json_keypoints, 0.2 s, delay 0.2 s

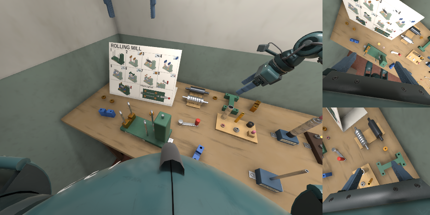R 529 -337 173, 26 34 -90, 80 -59 0, 84. L 509 117 426, 0 1 -100, 0 -100 -1, 110. Base. Head 4 48. Camera 108 6 473, 67 5 -74, 7 -100 0
{"right": {"points": [498.1, -377.6, 281.4, 487.0, -305.8, 172.6, 570.6, -367.5, 173.0]}, "left": {"points": [509.5, 116.6, 545.8, 509.5, 52.3, 425.4, 509.4, 182.3, 426.2]}, "base": [0.0, 0.0, 0.000], "head": [0.068, 0.839]}

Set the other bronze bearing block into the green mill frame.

{"right": {"points": [522.2, -487.9, 245.2, 515.7, -415.8, 136.2, 595.1, -482.9, 136.8]}, "left": {"points": [509.6, 116.2, 545.7, 509.6, 52.1, 425.3, 509.5, 182.1, 426.2]}, "head": [0.068, 0.837]}
